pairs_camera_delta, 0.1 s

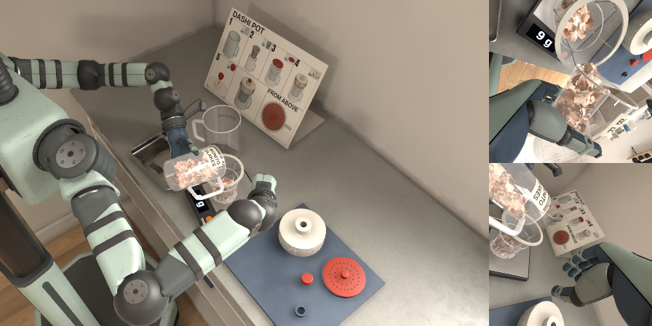R 36 82 1093, 3 40 92, 13 -91 39, 26, tips 13 20 105, 18 59 106, 3 59 106, -10 59 102. L -128 9 1162, 47 61 -64, 13 -77 -63, 80, tips 12 7 104, 18 -87 105, 3 -84 105, -11 -83 102. Base. Camera 1130, 0 -62 -78

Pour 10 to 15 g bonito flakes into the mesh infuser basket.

R: position x=+1 y=+0 z=+1 rotation rx=+0.0 ry=-0.1 rz=+0.0 grip=+1 thumb thumb_x=+0 thumb_y=+0 thumb_z=+0 index index_x=+0 index_y=+0 index_z=+0 middle middle_x=+0 middle_y=+0 middle_z=+0 ring ring_x=+0 ring_y=+0 ring_z=+0 | L: position x=+10 y=-5 z=+5 rotation rx=+0.0 ry=+0.0 rz=+0.1 grip=-15 thumb thumb_x=+1 thumb_y=-33 thumb_z=+2 index index_x=+0 index_y=+16 index_z=+3 middle middle_x=+0 middle_y=+11 middle_z=+0 ring ring_x=+0 ring_y=+5 ring_z=+1 | base forward=+0 left=+0 turn_left=+0.0
